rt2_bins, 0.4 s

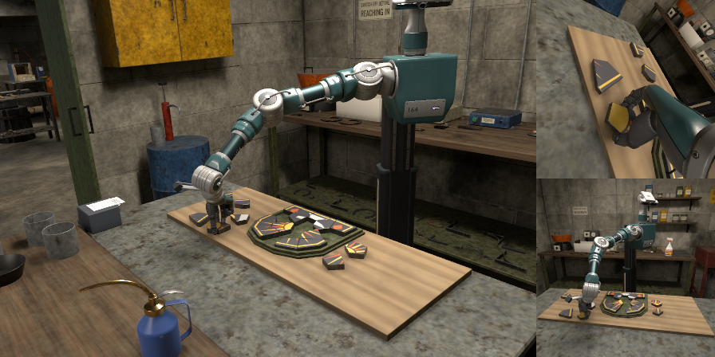R 212 -692 35, 1 0 -100, -98 17 -1, 52, tips 15 12 125, 24 77 126, 7 81 126, -10 40 66, -22 39 60. Base. Camera 1536 -539 636, -95 2 -32, 4 100 -6

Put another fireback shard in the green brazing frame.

0 128 128 128 128 128 128 167 129 151 120 127 115 125 128 115 124 128 128 125 129 128 125 128 128 128
